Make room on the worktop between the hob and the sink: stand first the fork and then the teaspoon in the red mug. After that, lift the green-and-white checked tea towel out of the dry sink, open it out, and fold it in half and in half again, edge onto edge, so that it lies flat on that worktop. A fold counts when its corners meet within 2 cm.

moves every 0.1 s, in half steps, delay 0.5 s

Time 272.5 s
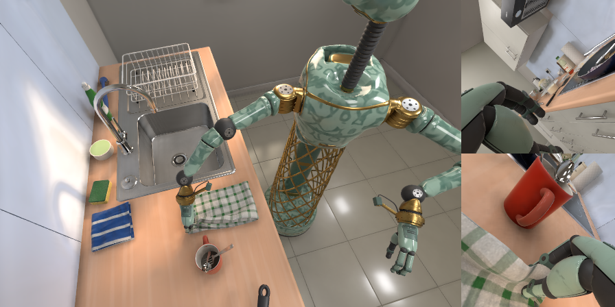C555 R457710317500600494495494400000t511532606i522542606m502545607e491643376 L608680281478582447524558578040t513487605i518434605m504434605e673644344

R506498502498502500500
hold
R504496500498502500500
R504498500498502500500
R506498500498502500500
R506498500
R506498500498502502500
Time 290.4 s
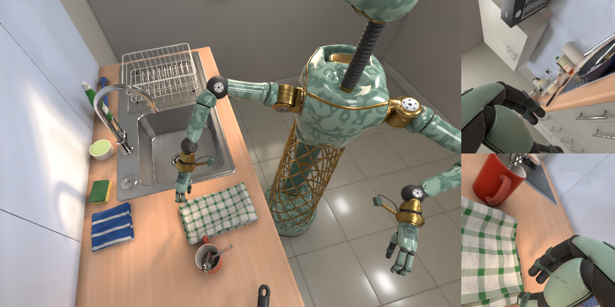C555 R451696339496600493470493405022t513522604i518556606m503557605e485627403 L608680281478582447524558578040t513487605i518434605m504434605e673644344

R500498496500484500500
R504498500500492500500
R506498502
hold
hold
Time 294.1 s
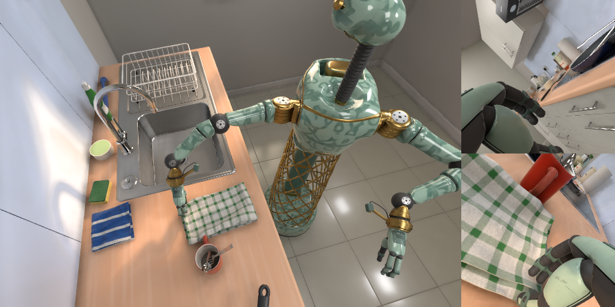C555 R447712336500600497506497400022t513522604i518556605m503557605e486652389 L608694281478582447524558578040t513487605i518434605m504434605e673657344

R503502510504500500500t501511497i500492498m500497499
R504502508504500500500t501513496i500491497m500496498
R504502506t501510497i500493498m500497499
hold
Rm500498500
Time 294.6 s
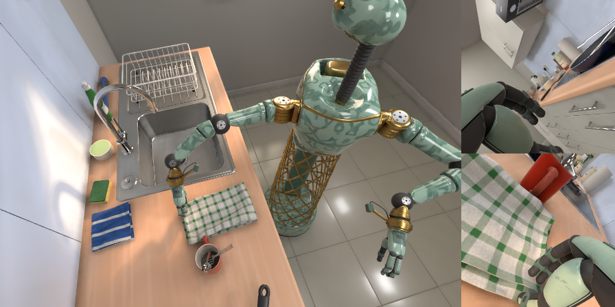C555 R448712336500600498506498400020t513523604i518555605m503556605e486652389 L608694281478582447524558578040t513487605i518434605m504434605e673657344

Rt500503499i500497499m500498500
Rm500498500
Rt501503499m500498500
Rt501503499i499496499
Rt501504499
Rm500499500
Ri500496499m500498500
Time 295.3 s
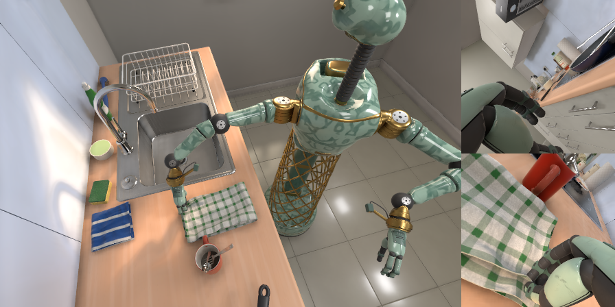C555 R447712337500600500506500400001t513535601i518547603m503550603e486652389 L608694281478582447524558578040t513487605i518434605m504434605e673657344

R504496504
R504492504t501505499i500495499
R504490504
R506492506m500499500
R505494510t501506498i500494498m500498499
R503496512
R503498512
R503498510m500498500
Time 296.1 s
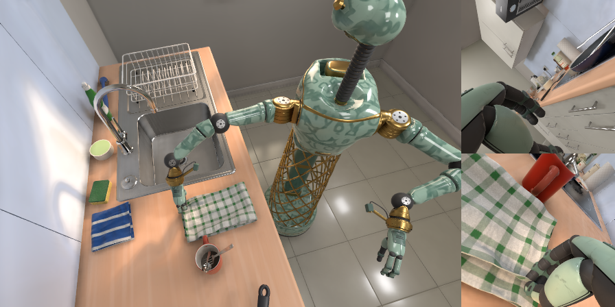C555 R447711337500600500506500400000t513535602i518547604m503549604e485651390 L608694281478582447524558578040t513487605i518434605m504434605e673657344

hold
R504498504
Rm500498499
Rt500507498i499494498
hold
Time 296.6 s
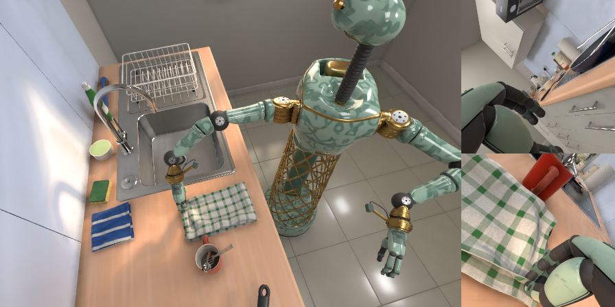C555 R447711339500600500506500400000t514536602i518546604m503548604e485650392 L608694281478582447524558578040t513487605i518434605m504434605e673657344

R506498506t500502499i499497499m500501500
R503500510t500492501i500506500m500507501
R503502512t499484502i500513501m500512501
R503502512t500484502i500513501m500511501
R503498512
R505498512i500504500
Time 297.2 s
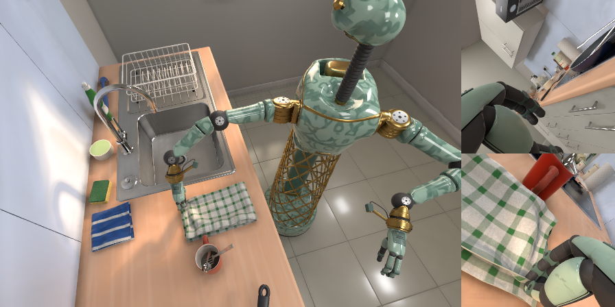C555 R447711340500600500506500400000t513536602i517547605m503548604e485650392 L608694281478582447524558578040t513487605i518434605m504434605e673657344

R505498512t500498500
R503498512
R503498512
R503498512
hold
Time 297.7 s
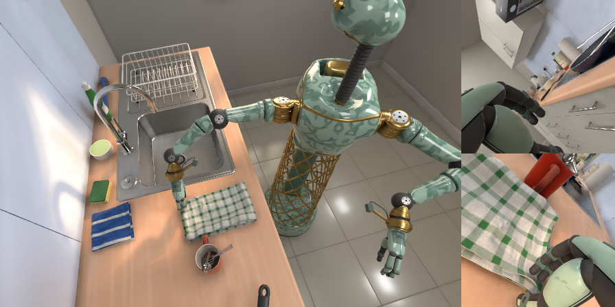C555 R446712342500600500506500400029t513519604i517560605m503560605e485650394 L608694281478582447524558578040t513487605i518434605m504434605e673657344

hold
hold
R506494504 L502498502
R504484504e500486498 L502486502e496486496
R504466502e500468494 L504468502e496468496
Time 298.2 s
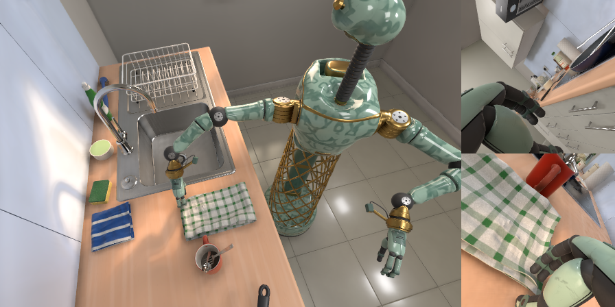C555 R446712345500600500506500400030t513518604i517561605m503561605e484650396 L608694281478582447524558578040t513487605i518434605m504434605e673657344

R506454502e500456494 L504456502e496456496
R508450502e500452496 L504454502e496454496
R506454504e500454496 L504456502e496456496
R506464504e500464494 L502466502e494464494
R506480502e500482492 L502482502
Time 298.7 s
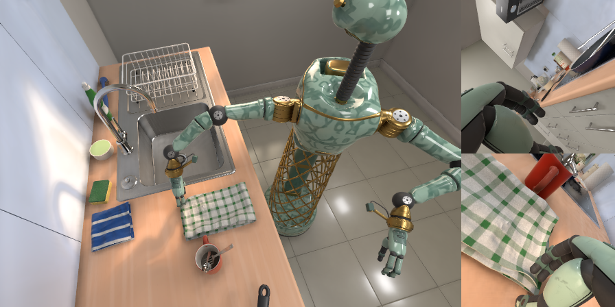C555 R446708345500600500506500400030t513518604i517561605m503561605e484646397 L608690281478582447524558578040t513487605i518434605m504434605e673654344

hold
hold
hold
hold
R508496504500506502500t500498500i500501500m500502500
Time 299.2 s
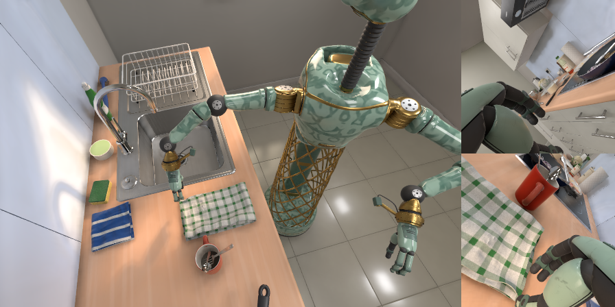C555 R446698345500600500506500400030t513518604i517561605m503561605e484636396 L608680281478582447524558578040t513487605i518434605m504434605e673643344

R510496507500512502500t500490500i500510500m500510500
R514496507498520502500t500481500i500518500m500518500
R516496507498526502500t500481500i500518500m500518500
R516496507498526502500
R518496501496524502500
R520494499496526502500
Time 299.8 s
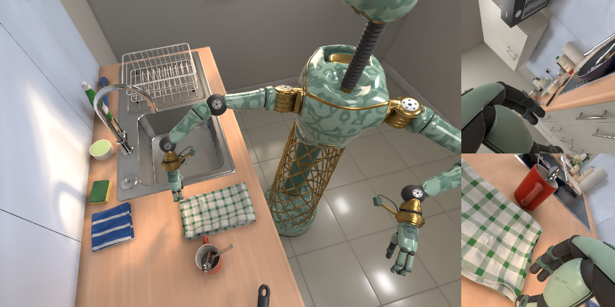C555 R446698345500600500503500400032t513517604i517562605m503562605e484635399 L608680281478582447524558578040t513487605i518434605m504434605e673643344

R520494503496530502500
R519496509498534502500
R519498511498536502500
R519498509496536502500
R520498505496536500500
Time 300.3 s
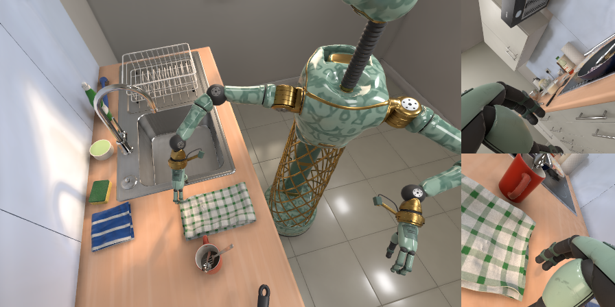C555 R449698345498600498480497402072t513497604i518581605m503581605e484633409 L608680281478582447524558578040t513487605i518434605m504434605e673643344

R518498503496536500500
R518498505498536502500
R518498505498536502500e534476430 L502500502
R518498505496536502500e534486438
R518498505496534502500e536492440
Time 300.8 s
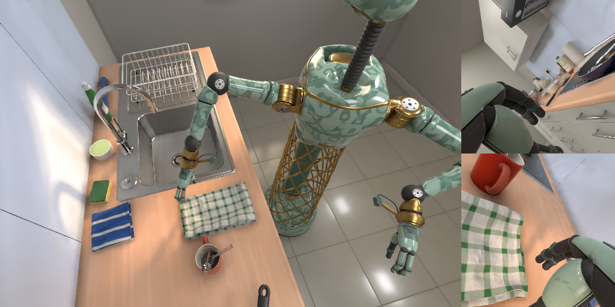C555 R453697346495600496449494414072t513496604i518581605m503582605e489614398 L608680281478582447524558578040t513487605i518434605m504434605e673643344

R516498505498532502500e535496444
R516498505498528502500e533498452
R512500503498522502500e526502464
R508500502498514500500
R504498502500506500500
